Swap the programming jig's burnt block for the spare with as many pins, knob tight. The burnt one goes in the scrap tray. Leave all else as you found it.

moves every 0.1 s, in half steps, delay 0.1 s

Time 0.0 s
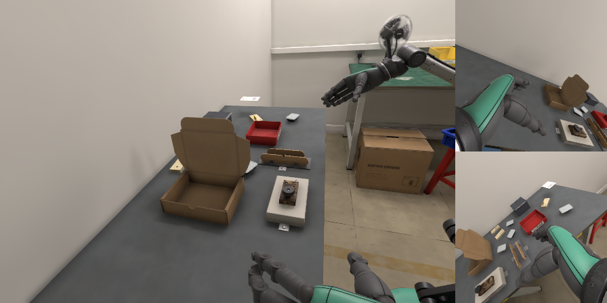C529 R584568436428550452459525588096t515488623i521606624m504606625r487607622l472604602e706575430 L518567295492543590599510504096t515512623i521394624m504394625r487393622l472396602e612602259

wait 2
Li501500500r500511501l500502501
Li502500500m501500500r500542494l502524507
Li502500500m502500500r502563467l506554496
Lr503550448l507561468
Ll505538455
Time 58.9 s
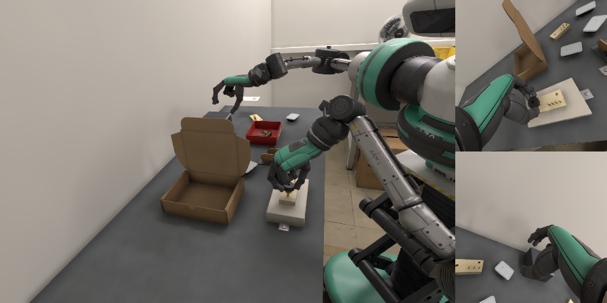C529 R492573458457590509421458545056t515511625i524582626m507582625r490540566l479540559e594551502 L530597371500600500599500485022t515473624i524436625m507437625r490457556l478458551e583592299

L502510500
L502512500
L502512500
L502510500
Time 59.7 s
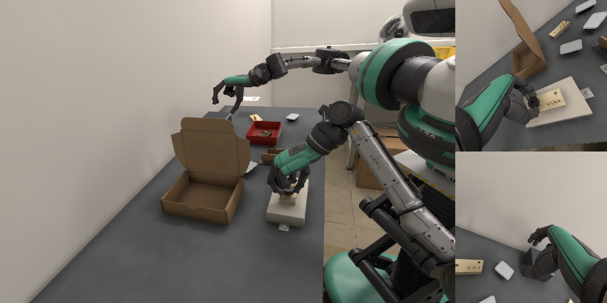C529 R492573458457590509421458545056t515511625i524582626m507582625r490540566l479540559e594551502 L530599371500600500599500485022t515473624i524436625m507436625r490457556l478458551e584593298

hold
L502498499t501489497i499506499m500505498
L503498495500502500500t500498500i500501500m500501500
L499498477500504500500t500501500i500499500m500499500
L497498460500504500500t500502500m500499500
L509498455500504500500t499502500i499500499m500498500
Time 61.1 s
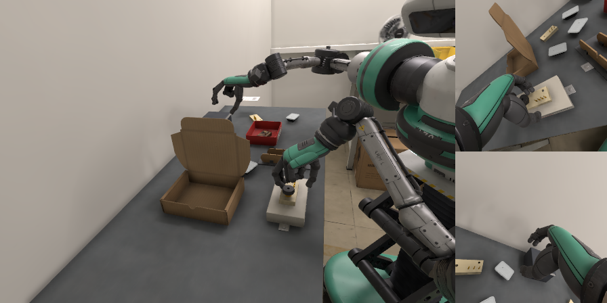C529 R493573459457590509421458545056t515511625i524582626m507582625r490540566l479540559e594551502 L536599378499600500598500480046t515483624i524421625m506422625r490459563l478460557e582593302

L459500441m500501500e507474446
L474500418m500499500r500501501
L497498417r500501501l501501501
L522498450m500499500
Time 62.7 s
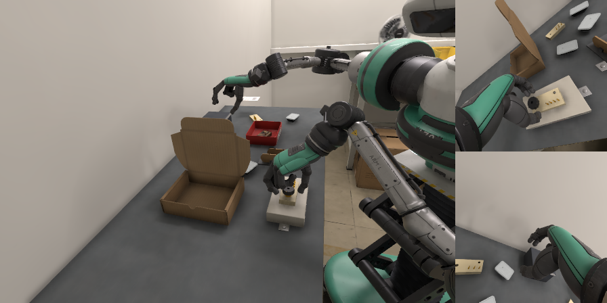C529 R492573458457590509421458545056t515511625i524582626m507582625r490540566l479540559e594551502 L530599366500600500598500479044t515483624i524424625m506424625r490460566l479461560e587590290

L537498490
L532500530
L520502556
L519500574
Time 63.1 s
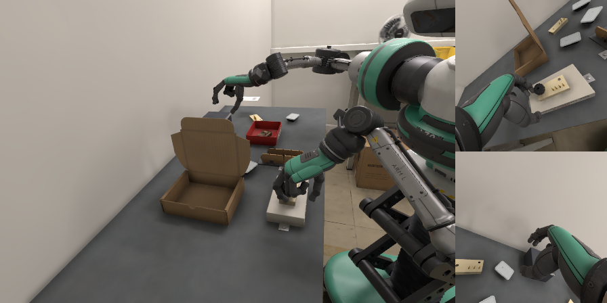C529 R492573458457590509421458545056t515511625i524582626m507582625r490540566l479540559e594551502 L534599366499600500598501481049t515483624i521415625m506423625r490460566l479461560e587591291

L524500582i502509500
L507500565i501512499
L482500533i500503500m501512499
L461498483m500504499
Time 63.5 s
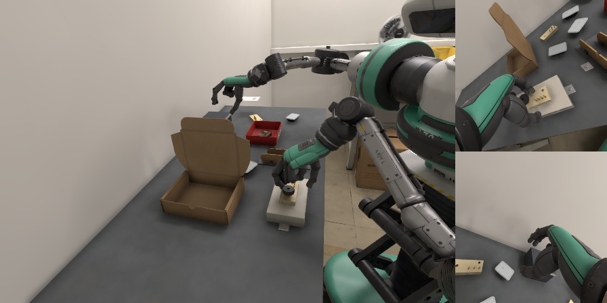C529 R493573459457590509421458545056t515511625i524582626m507582625r490540566l479540559e594551502 L536599378500600500598500480045t515483624i524425625m506422625r490460566l479461560e582591300

L460500443i500498500m500501500
L474500418i500499500m500499500
L497500417e537496433
L523498448
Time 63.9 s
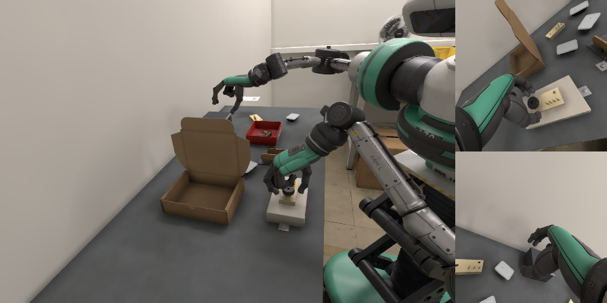C529 R492573458457590509421458545056t515511625i524582626m507582625r490540566l479540559e594551502 L530600364500600500598500479044t515483624i524423625m506424625r490460566l479461560e587590290

L538498488
L531500532
L519500558
L519500574
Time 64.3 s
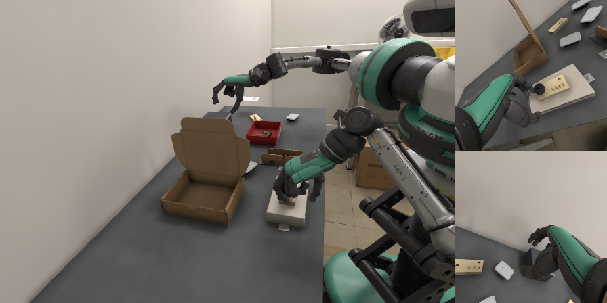C529 R492573458457590509421458545056t515511625i524582626m507582625r490540566l479540559e594551502 L534599364499600500598501481046t515483624i521420625m506424625r490460566l479461560e587591291

L524500580i502508500
L509500566i501511499
L483500535i500503500m501512499
L461500484m500504499
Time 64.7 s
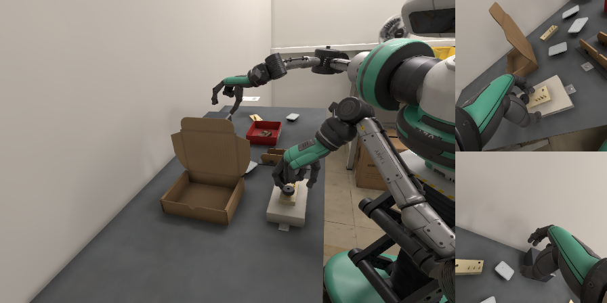C529 R493573459457590509421458545056t515511625i524582626m507582625r490540566l479540559e594551502 L535599378499600500598500480044t515483624i524425625m506423625r490460566l479461560e582590300

L459500441i500499500m500501500
L475500416i500499500m500499500
L497498417
L522498450m500499500
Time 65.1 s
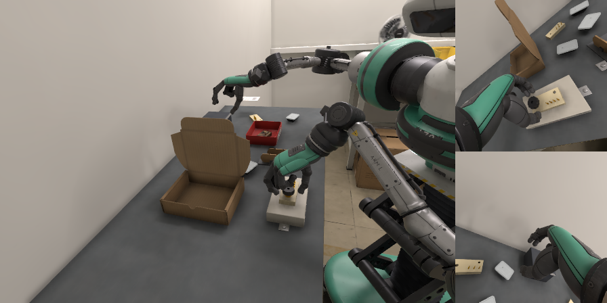C529 R492573458457590509421458545056t515511625i524582626m507582625r490540566l479540559e594551502 L530600366500600500598500479044t515483624i524423625m506424625r490460566l479461560e587590290

L537500490e513500480
L533502533
L520500556
L519500574
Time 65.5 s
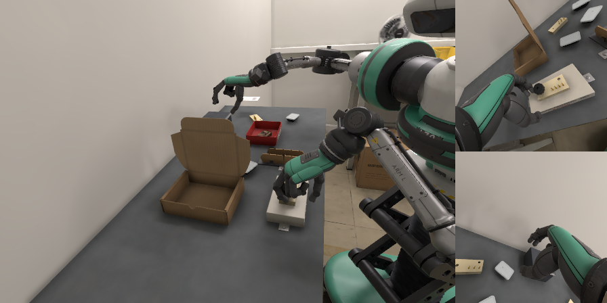C529 R492573458457590509421458545056t515511625i524582626m507582625r490540566l479540559e594551502 L535600364499600500598501481047t515483624i521419626m506423625r490460566l479461560e587591290

L522500579i502509500
L507500565i501512499
L484498539i500504500m501512499
L478498515i501500500m500504499
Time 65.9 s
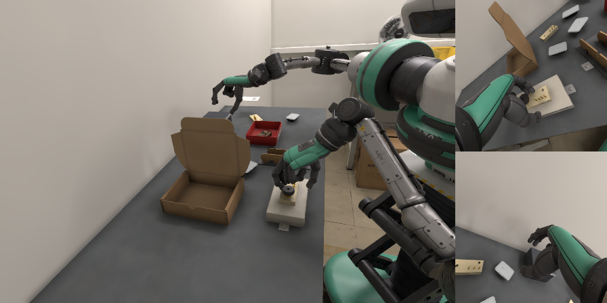C529 R493573459457590509421458545056t515511625i524582626m507582625r490540566l479540559e594551502 L536600378500600500598500480045t515483624i524425625m506422625r490460566l479461560e582590300

Li500498500m500501500
Lm500499500
hold
hold
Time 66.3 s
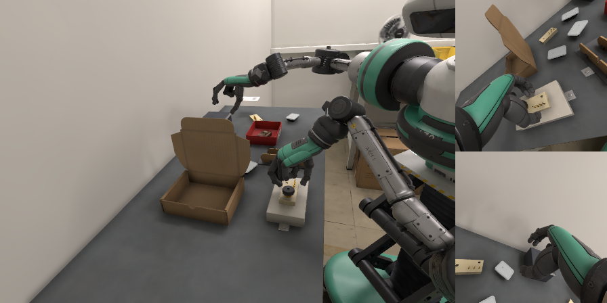C529 R492573458457590509421458545056t515511625i524582626m507582625r490540566l479540559e594551502 L534600379500600500598500479044t515483624i524423625m506424625r490460566l479461560e581590301

hold
L483500467
L470500435
L477500414
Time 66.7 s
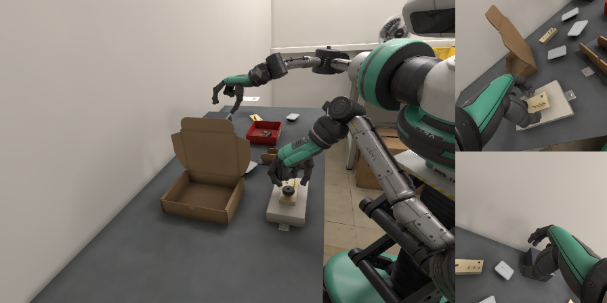C529 R492573458457590509421458545056t515511625i524582626m507582625r490540566l479540559e594551502 L532600375499600500598500480045t515483624i524423625m506423625r490460566l479461560e583590296

L497498417
L522498450
L537500490
L533500533e493500513
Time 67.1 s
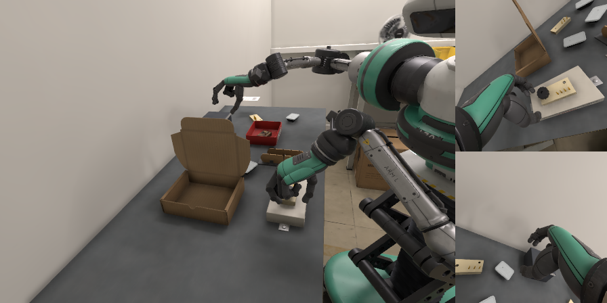C529 R492573458457590509421458545056t515511625i524582626m507582625r490540566l479540559e594551502 L533600362499600500598501479045t515483624i524423625m506423625r490460566l479461560e589591288

L520500556
L517500574
L524500582i502509500
L509500566i501512500
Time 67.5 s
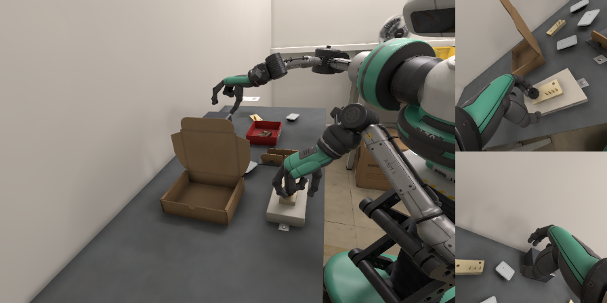C529 R492573458457590509421458545056t515511625i524582626m507582625r490540566l479540559e594551502 L535600371499600500598501481052t515483624i524418625m504414626r490460566l479461560e584591296

L483498535i500504500m502512498
L461498483i501500500m501504499
L458500443i500498500m500501500
L474500418m500499500
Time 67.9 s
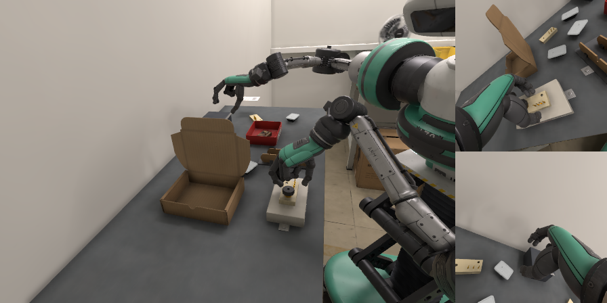C529 R493573459457590509421458545056t515511625i524582626m507582625r490540566l479540559e594551502 L532600375500600500598500480044t515483624i524424625m507424625r490460566l479461560e583590296

L497498417
L523500448m500499500
L537500490
L533500533e490500514
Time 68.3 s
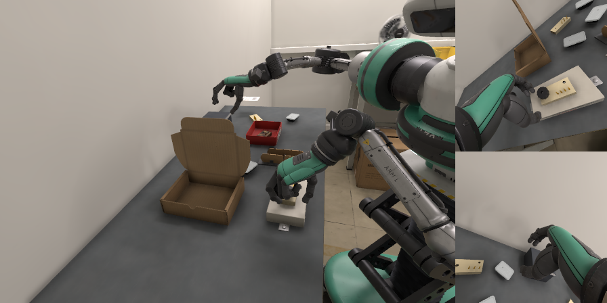C529 R493573458457590509421458545056t515511625i524582626m507582625r490540566l479540559e594551502 L533600362499600500598501479045t515483624i524423625m507423625r490460566l479461560e589591288

L520500556
L517500574
L524500582i503509500
L509498566i501512500m501505500
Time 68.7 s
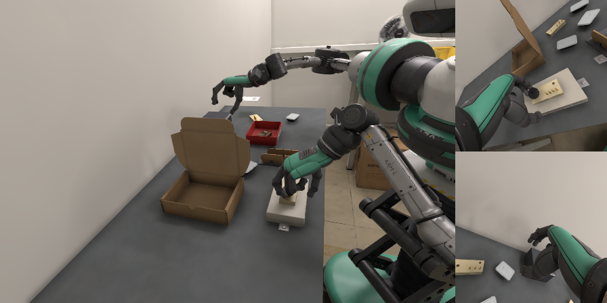C529 R492573458457590509421458545056t515511625i524582626m507582625r490540566l479540559e594551502 L536600374499600500598501480051t515483624i524421625m506413626r490460566l479461560e584591296

L483498535i500504500m501512499
L461498484i500499500m500504500
L458502443m500501500
L475500416m500499500
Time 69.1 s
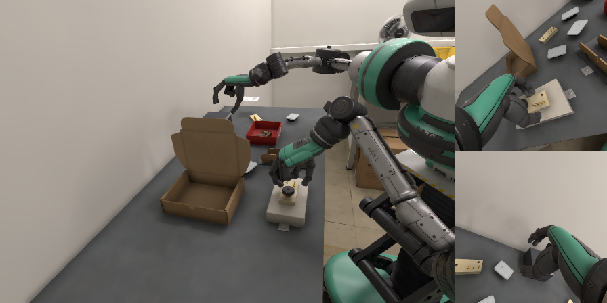C529 R493573459457590509421458545056t515511625i524582626m507582625r490540566l479540559e594551502 L532600375500600500598500480044t515483624i524424625m506424625r490460566l479461560e583590297

L497500417
L522498450
L537500490
L534500531e491500512
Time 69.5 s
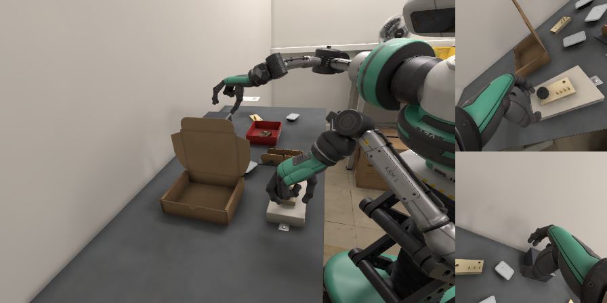C529 R492573458457590509421458545056t515511625i524582626m507582625r490540566l479540559e594551502 L532600362499600500598501479045t515483624i524423625m506423625r490460566l479461560e589591288

L520500556
L517500574
L524500582i502509500
L509500566i501512499
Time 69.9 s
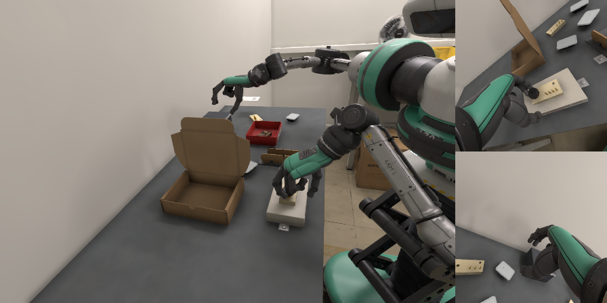C529 R492573458457590509421458545056t515511625i524582626m507582625r490540566l479540559e594551502 L535600371499600500598501481052t515483624i524417626m505414626r490460566l479461560e584591296

L483498535i500504499m501512498
L461498483i501500500m500504499
L459500441m500501500
L474500418m500499500
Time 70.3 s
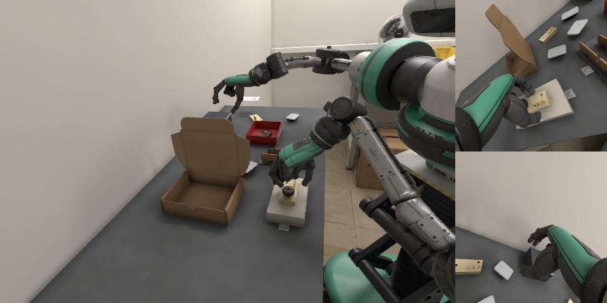C529 R492573458457590509421458545056t515511625i524582626m507582625r490540566l479540559e594551502 L531600373500600500598500479044t515483624i524424625m506424625r490460566l479461560e583590296

L497498419i500499500
L522500450m500499500
L537500490
L534500531
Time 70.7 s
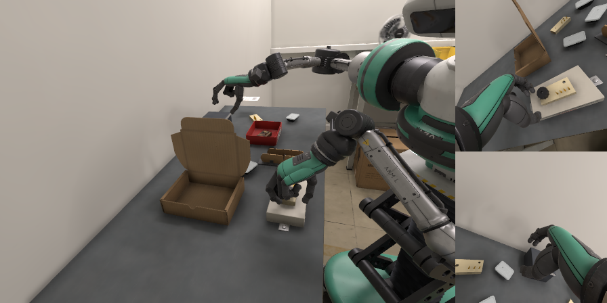C529 R492573458457590509421458545056t515511625i524582626m507582625r490540566l479540559e594551502 L532600362499600500598501479045t515483624i524423625m506423625r490460566l479461560e589591287

L520500556e475498537
L517500574i501502500
L524500582i503509500
L509500566i501512500m501505500
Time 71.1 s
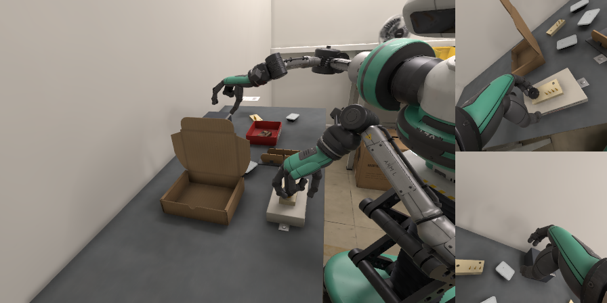C529 R492573458457590509421458545056t515511625i524582626m507582625r490540566l479540559e594551502 L535600371499600500598501481052t515483624i524418626m505414626r490460566l479461560e584591296

L484500533i500504500m501512499
L463498483i499500500m500504500
L460500441i500498500m500501500
L476500418m500499500
